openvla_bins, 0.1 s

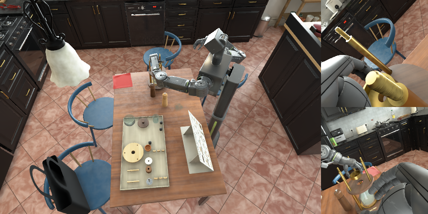R 333 -542 1766, -46 89 -1, -84 -43 31, 27, tips 13 20 105, 18 59 106, 3 59 106, -11 60 102, -23 61 92. L -34 -394 1836, 1 58 81, -6 81 -58, 59, tips 12 -3 105, 20 -75 105, 5 -74 105, -9 -36 47, -18 -35 43. Base. Camera 1516, 0 -58 -81

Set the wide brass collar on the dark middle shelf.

128 128 128 128 128 128 86 128 128 128 128 128 128 128 128 128 128 128 128 128 128 128 128 129 129 128 128 128 140 128 128 128 128 128 128 128 128 128 128 128 128 128 128 128 128 128 128
